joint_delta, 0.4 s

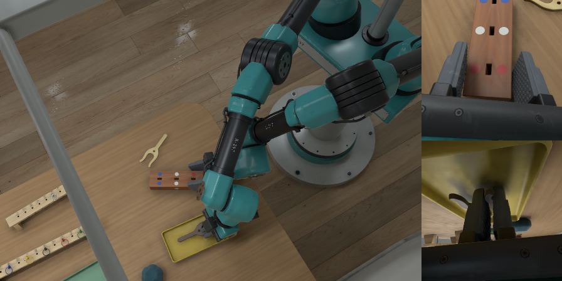R joints -21 81 36 137 -54 -125, 827 125 25, 44 -13 -89, 26 97 -1, 8. L joints -15 60 101 -15 -38 151, 758 -23 40, 74 -54 -40, -65 -72 -24, 52. Camera 984 331 1315, -25 -30 -92, -75 66 -1

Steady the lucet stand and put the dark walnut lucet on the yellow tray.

R500500500500500500513 L500501499502501497490
